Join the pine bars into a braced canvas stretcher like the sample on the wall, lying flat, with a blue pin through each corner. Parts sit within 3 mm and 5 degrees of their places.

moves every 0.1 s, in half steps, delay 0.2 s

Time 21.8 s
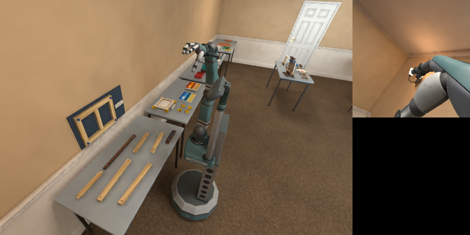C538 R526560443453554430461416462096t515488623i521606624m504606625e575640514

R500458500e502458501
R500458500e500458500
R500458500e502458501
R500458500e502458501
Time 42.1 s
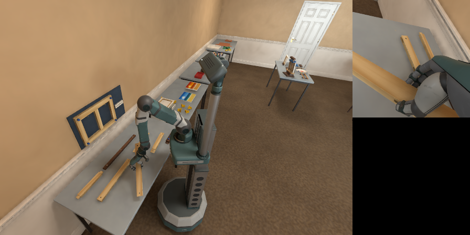C538 R443774440521597511409523466036t516517624i522569625m504568626e467629450

R519500516525432477500
R521502515522432475500
R521502515518432474500
R521502517515432473500
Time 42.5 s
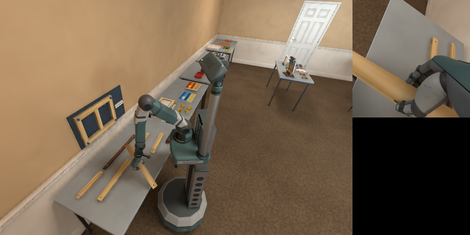C538 R447774444523588542439547435036t516517624i522569625m504568626e468628449

R521500517512432470500
R522500519508432469500
R524500518504432470500
R524500520502432468500
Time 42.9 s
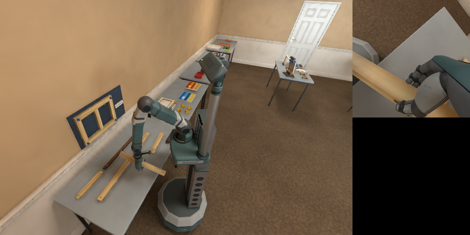C538 R451774449514579560488562422036t516517624i522569625m504568626e466631448

R522498521497432466500
R523498523494434464500
R523498523490436463500
R523498523485438461500
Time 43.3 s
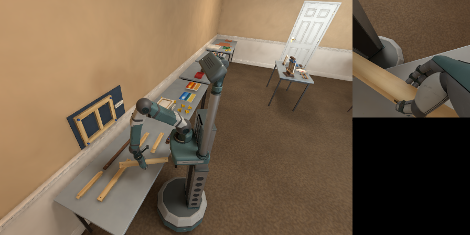C538 R456774453501577564541558429036t516517624i522569625m504568626e463634447

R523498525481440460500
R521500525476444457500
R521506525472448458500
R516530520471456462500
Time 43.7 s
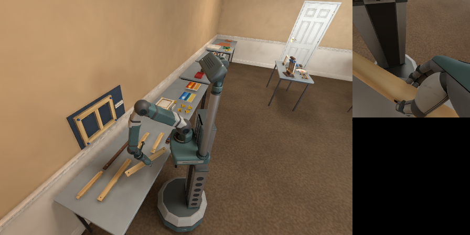C538 R461774459498585553582532452036t516517624i522569625m504568626e459638449

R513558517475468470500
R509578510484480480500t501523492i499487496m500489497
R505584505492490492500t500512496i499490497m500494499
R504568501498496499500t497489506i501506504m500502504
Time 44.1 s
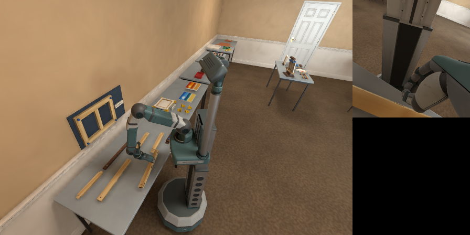C538 R464783462508593537597502475000t518543618i521553621m505555621e451652452

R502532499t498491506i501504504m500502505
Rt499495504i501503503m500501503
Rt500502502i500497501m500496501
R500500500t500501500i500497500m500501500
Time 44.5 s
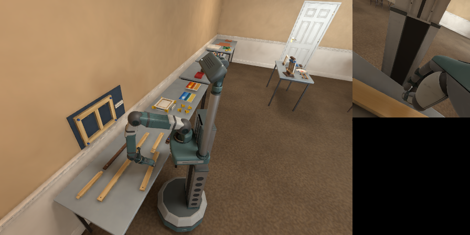C538 R465794462509593535597499477005t515536624i521557625m504554625e448660451

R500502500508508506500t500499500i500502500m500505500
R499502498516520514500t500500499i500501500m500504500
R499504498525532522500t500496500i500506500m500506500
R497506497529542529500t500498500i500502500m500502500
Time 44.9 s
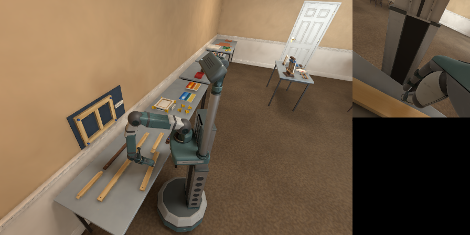C538 R465794462508593536597501475003t515537624i521555626m504555625e448660451

R497506497529550531500t500494501i500506500m500506500
R498506499529552529500t500498500i500502500m500502500
R498506499525556530500t500494500i500506500m500506500
R494506500523558531500t500499500i500501500m500501500
